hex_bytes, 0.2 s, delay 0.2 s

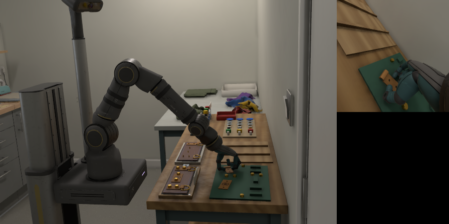R 194 541 1356, 0 100 0, 100 0 6, 12, tips 14 22 91, 15 56 92, 5 37 54. Base. Camera 546, -1 22 98, 100 6 0

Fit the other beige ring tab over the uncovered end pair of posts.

88A79272382C8298CBFFF800800800800800800800800800800800800
